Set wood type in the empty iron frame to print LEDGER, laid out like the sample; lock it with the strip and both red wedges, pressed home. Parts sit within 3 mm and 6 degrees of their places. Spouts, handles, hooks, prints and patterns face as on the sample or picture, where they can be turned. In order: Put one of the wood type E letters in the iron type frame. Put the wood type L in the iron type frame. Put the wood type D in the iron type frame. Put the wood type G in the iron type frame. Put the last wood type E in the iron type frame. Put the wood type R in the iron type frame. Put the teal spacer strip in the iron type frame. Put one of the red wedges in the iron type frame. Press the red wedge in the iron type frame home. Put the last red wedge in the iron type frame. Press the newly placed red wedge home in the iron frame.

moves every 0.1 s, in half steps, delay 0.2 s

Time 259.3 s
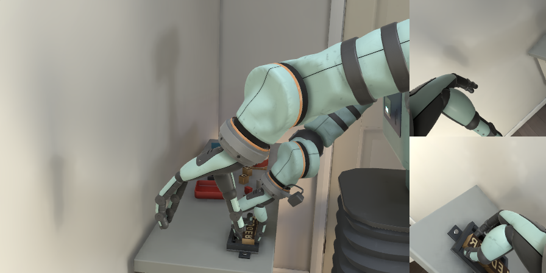C516 R524620471502600501402501519014t514520604i513556605m506537553e567590537 L501569388500600500598500481081t513510603i518411604m503410605e587499357

Rt500497500i500502500
R503496501t500493500i500506500m500500502
R503492501i500507500m500500505
R503486501t499496500i500505500
R502478503t499500500i500502500m499500505
R502464503m499500504e495496493
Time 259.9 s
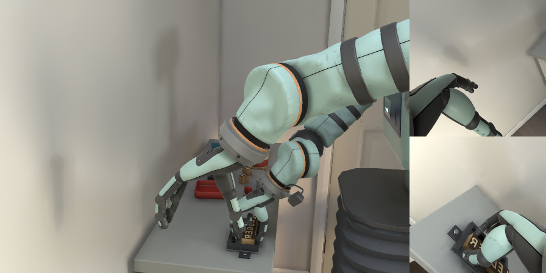C516 R524619471502600501402501519023t513514604i513563605m506537556e567590537 L501569388500600500598500481081t513510603i518411604m503410605e587499357

R503454501m500499504e495496489
R503458501499500503500
R503472501
R503486501499500503500
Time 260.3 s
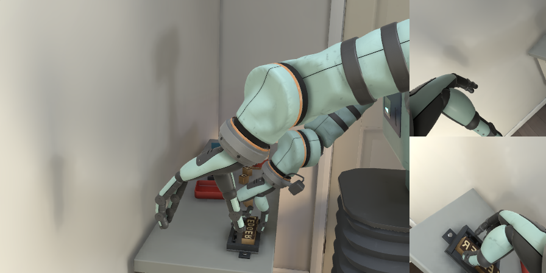C516 R524613471502600501402501519023t513515604i513564605m505537561e567590536 L501569388500600500598500481081t513510603i518411604m503410605e587499357

hold
R501496502
hold
hold
